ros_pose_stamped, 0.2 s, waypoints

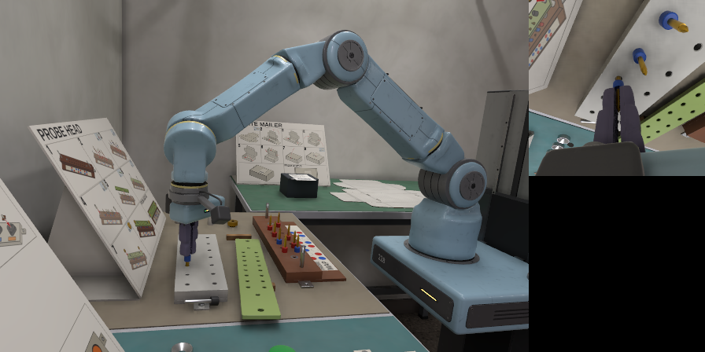R 667 90 57, 0 0 -100, -71 -70 0, 3. Base. Camera 680 713 306, -22 -96 -17, -97 22 7
pose: {position: {x: 0.6668, y: 0.0901, z: 0.0571}, orientation: {x: 0.923, y: -0.384, z: 0.000, w: 0.000}}
gripper: {position: 0.0035}
base: {forward: 0.0000, left: 0.0000, turn_left: 0.000}

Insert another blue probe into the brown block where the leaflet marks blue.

pose: {position: {x: 0.6522, y: 0.0805, z: 0.0731}, orientation: {x: 0.923, y: -0.384, z: 0.000, w: 0.000}}
gripper: {position: 0.0000}
base: {forward: 0.0000, left: 0.0001, turn_left: 0.000}
